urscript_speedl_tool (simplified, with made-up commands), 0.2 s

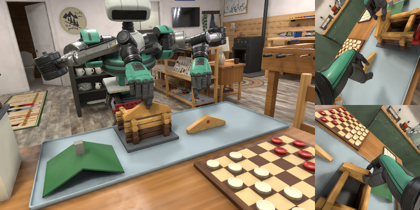R -47 204 623, 0 100 -3, 39 -3 -92, 6, tips 15 32 124, 16 60 125, 7 45 63, -10 43 56, -22 42 51. L 135 220 763, 0 100 0, 20 0 98, 14, tips 15 -27 124, 15 -68 126, 6 -44 74, -10 -40 66, -21 -39 59. Base. Camera 340, -2 32 95, 100 6 0

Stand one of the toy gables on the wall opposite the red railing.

right: speedl(in_tool([0.000, 0.002, 0.009, 0.00, 0.00, 0.00]), a=5)
right: rq_move(255)
right: set_thumb([0.000, 0.000, 0.000])
right: set_index([0.000, 0.000, 0.000])
right: set_middle([0.000, 0.000, 0.000])
right: set_ring([0.000, 0.000, 0.000])
right: set_little([0.000, 0.000, 0.000])
left: speedl(in_tool([0.000, 0.000, 0.000, 0.00, 0.00, 0.00]), a=5)
left: rq_move(217)
left: set_thumb([0.000, 0.000, 0.000])
left: set_index([0.000, 0.000, 0.000])
left: set_middle([0.000, 0.000, 0.000])
left: set_ring([0.000, 0.000, 0.000])
left: set_little([0.000, 0.000, 0.000])
set_base([0.000, 0.000, 0.00])
